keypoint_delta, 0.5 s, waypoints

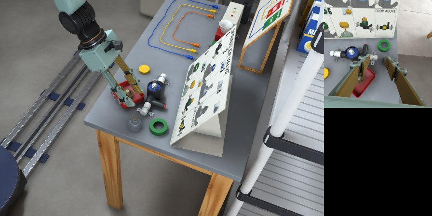R -52 973 845, 52 83 -21, -39 1 -92, 58. Camera 1083, 4 78 63, 100 -6 0

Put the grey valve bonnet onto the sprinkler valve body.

R484516456497504492490501495
